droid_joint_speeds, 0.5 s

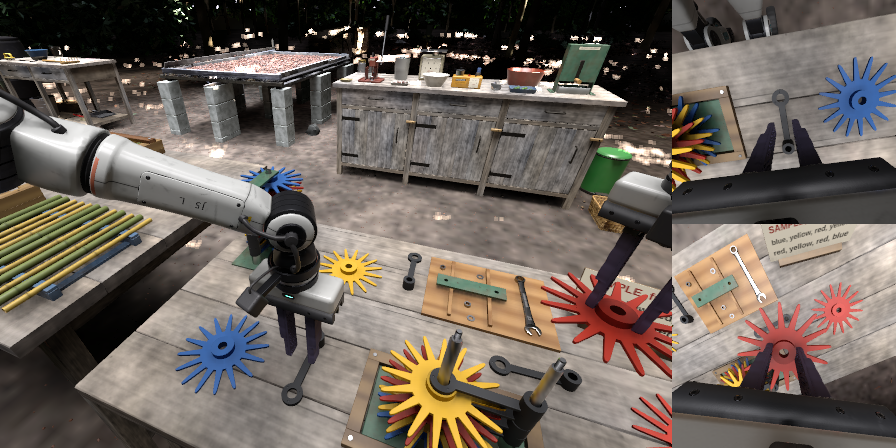R joints 116 32 -112 77 -67 88 74, 541 -214 216, 0 0 -100, -56 -83 0, 40. L joints 111 40 -126 108 -80 65 -119, 434 198 63, 0 0 -100, 1 100 0, 30. Torso joints 321. Base. Camera 153 31 530, 78 29 -55, 35 -94 0

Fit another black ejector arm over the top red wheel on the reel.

[0.21, -0.32, 0.13, 0.23, 0.22, 0.03, 0.58, 0.77, 0.00, 0.00, 0.00, 0.00, 0.00, 0.00, 0.00, 0.77, 0.000, 0.000, 0.000, 0.000]
